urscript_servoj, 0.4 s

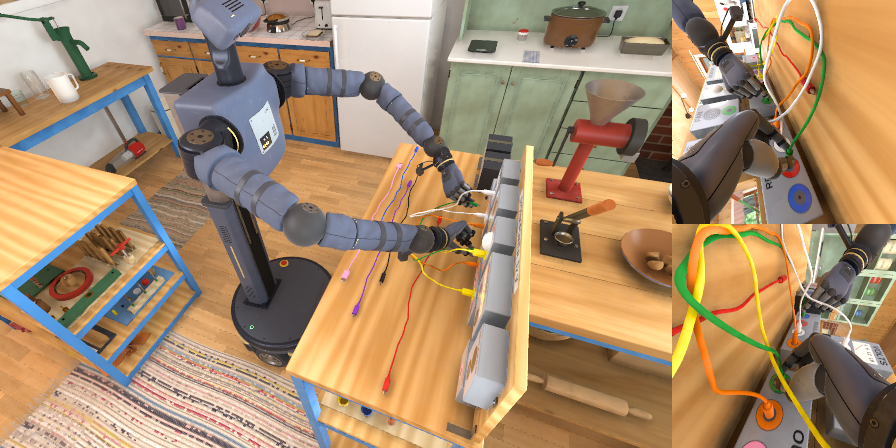R joints 80 24 -112 59 -4 9 29, 756 -92 916, 81 3 -59, -3 100 0, 0, tips 16 38 124, 16 59 125, 6 45 63, -10 43 56, -22 42 51. L joints 79 29 -110 60 -1 14 21, 747 116 919, 82 -8 -57, 10 99 0, 2, tips 14 -34 125, 16 -57 126, 7 -45 63, -10 -43 57, -22 -42 51. Torso joints 744. Base. Camera 621 -813 1691, -25 67 -70, 96 29 -7
servoj([1.3930, 0.4269, -1.9485, 1.0285, -0.0661, 0.1561, 0.4994]) # right
rq_move(255) # right
set_thumb([0.016, 0.038, 0.124]) # right
set_index([0.016, 0.059, 0.125]) # right
set_middle([0.006, 0.045, 0.063]) # right
set_ring([-0.010, 0.043, 0.056]) # right
set_little([-0.022, 0.042, 0.051]) # right
servoj([1.3829, 0.5011, -1.9237, 1.0534, -0.0250, 0.2509, 0.3690]) # left
rq_move(250) # left
set_thumb([0.014, -0.034, 0.125]) # left
set_index([0.016, -0.057, 0.126]) # left
set_middle([0.007, -0.045, 0.063]) # left
set_ring([-0.010, -0.043, 0.057]) # left
set_little([-0.022, -0.042, 0.051]) # left
set_torso([0.744])
set_base([0.000, 0.000, 0.0000])

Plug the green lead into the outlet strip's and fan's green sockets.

servoj([1.3947, 0.4281, -1.9511, 1.0344, -0.0661, 0.1543, 0.5006]) # right
rq_move(245) # right
set_thumb([0.016, 0.034, 0.124]) # right
set_index([0.015, 0.063, 0.125]) # right
set_middle([0.006, 0.045, 0.064]) # right
set_little([-0.021, 0.041, 0.052]) # right
servoj([1.3829, 0.5021, -1.9233, 1.0547, -0.0250, 0.2504, 0.3688]) # left
rq_move(255) # left
set_thumb([0.015, -0.043, 0.122]) # left
set_index([0.017, -0.049, 0.123]) # left
set_base([0.000, 0.000, 0.0003])
